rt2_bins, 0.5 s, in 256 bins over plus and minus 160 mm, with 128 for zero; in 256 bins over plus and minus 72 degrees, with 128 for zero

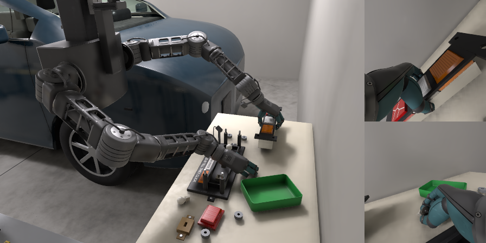R 679 -16 879, 53 48 -70, 76 -63 15, 10, tips 14 34 124, 24 59 125, 6 58 124, -10 42 59. L 708 279 924, 1 26 -96, -100 1 -1, 52, tips 15 -12 125, 24 -79 125, 7 -80 125, -11 -43 56. Base. Camera 770 -866 1517, -36 82 -45, 93 37 -6

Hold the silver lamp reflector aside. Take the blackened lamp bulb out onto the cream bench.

0 127 128 126 128 128 128 238 128 127 129 128 128 128 128 128 128 128 128 128 128 128 128 128 128 128 155 128 128 128 128 128 128 128 128 128 128 128 128 128 128 128
